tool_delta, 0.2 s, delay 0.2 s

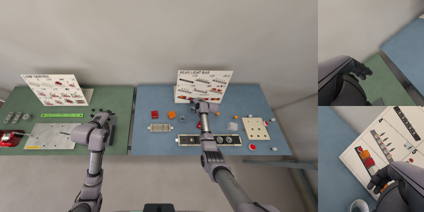R 293 827 365, 0 100 -1, -26 1 97, 56, tips 15 11 124, 24 82 125, 5 83 125, -11 40 66, -27 38 59. L -309 660 181, 0 100 0, 0 0 -100, 96, tips 15 12 123, 26 -105 124, 5 -106 125, -16 -106 122, -40 -102 103. Base. Head 0 66. Camera 892, 0 91 41, 100 0 0

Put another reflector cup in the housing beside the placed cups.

R499498509499500500499t500500500i500500500m500500500r500500500l500500500 L500501500500500500500t500500500i500500500m500500500 B500500500
